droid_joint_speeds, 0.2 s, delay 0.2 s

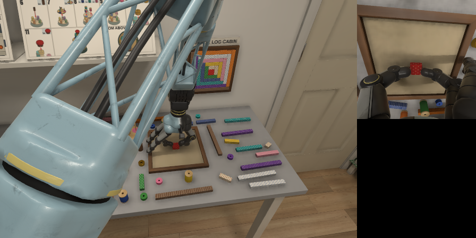R joints 17 54 20 104 -29 28 -90, 699 1 23, -2 6 -100, -37 93 6, 21, tips 0 -25 158, 30 115 165, 0 20 160, -30 115 165. Torso joints 541. Camera 92 -165 679, 75 19 -63, 25 -97 1

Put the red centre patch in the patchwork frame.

[0.00, 0.00, 0.00, 0.00, 0.00, 0.00, 0.00, 0.87, 0.000, -0.008, 0.005, 0.000, 0.000, 0.000, 0.000, 0.013, 0.009, 0.000, 0.000, 0.000, 0.000]
